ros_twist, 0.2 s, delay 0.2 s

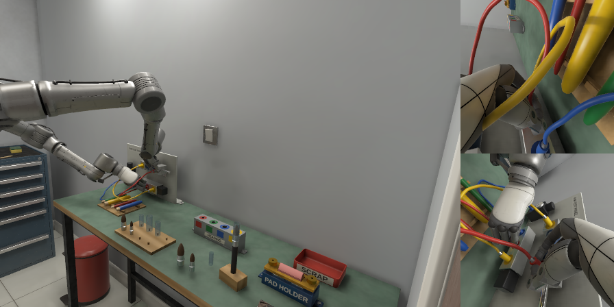R 733 -42 167, 40 -5 -91, 11 99 0, 1, tips 18 39 122, 19 63 123, 7 49 68, -11 47 60. L 716 38 53, 73 0 -68, 0 100 0, 0, tips 19 -43 121, 21 -54 120, 7 -47 75, -11 -44 66. Base. Camera -88 -1095 567, 79 58 -22, 60 -80 6

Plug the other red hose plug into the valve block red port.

right_twist: {linear: {x: 0.000, y: 0.000, z: 0.000}, angular: {x: 0.00, y: 0.00, z: 0.00}}
right_gripper: {position: 0.000}
right_thumb: {thumb_x: 0.000, thumb_y: 0.000, thumb_z: 0.000}
right_index: {index_x: 0.000, index_y: 0.000, index_z: 0.000}
right_middle: {middle_x: 0.000, middle_y: 0.000, middle_z: 0.000}
right_ring: {ring_x: 0.000, ring_y: 0.000, ring_z: 0.000}
left_twist: {linear: {x: -0.004, y: -0.001, z: 0.000}, angular: {x: 0.00, y: 0.00, z: 0.00}}
left_gripper: {position: 0.000}
left_thumb: {thumb_x: 0.006, thumb_y: -0.054, thumb_z: -0.027}
left_index: {index_x: 0.011, index_y: 0.036, index_z: -0.030}
left_middle: {middle_x: 0.000, middle_y: 0.000, middle_z: -0.008}
left_ring: {ring_x: 0.000, ring_y: 0.000, ring_z: 0.000}
cmd_vel: {linear: {x: 0.000, y: 0.000}, angular: {z: 0.00}}
